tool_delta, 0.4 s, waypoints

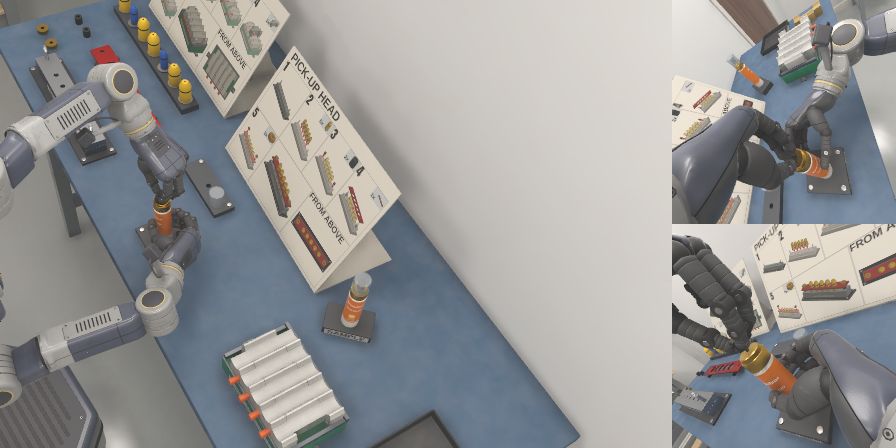R -160 1329 897, -53 29 79, 83 0 56, 29, tips 15 26 124, 21 69 125, 4 70 125, -12 68 122, -28 67 109. L -161 1243 901, 0 100 0, -82 0 57, 6, tips 15 -35 124, 24 -56 126, 6 -55 125, -10 -42 56, -22 -42 51. Base. Camera 2268, 12 82 57, 99 -14 0

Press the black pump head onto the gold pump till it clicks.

R500500499500500500485t502520494i500492498m500494498r500496499l500500500 L500500510500500500494t502479492i497513495m499509495r500500501l500500500 B500500500
